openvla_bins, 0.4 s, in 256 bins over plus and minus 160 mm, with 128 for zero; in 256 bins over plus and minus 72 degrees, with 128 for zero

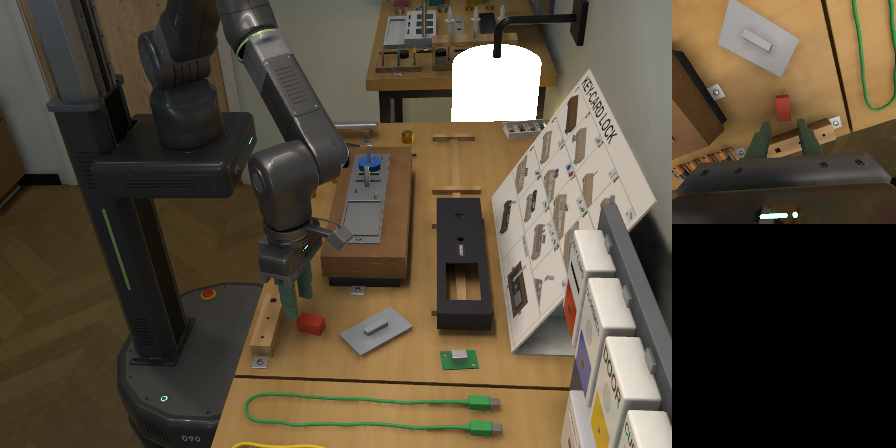R -58 117 1021, 7 82 56, -41 54 -74, 38. Camera 721, -8 -82 -56

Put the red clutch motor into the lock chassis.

131 145 139 128 128 128 88
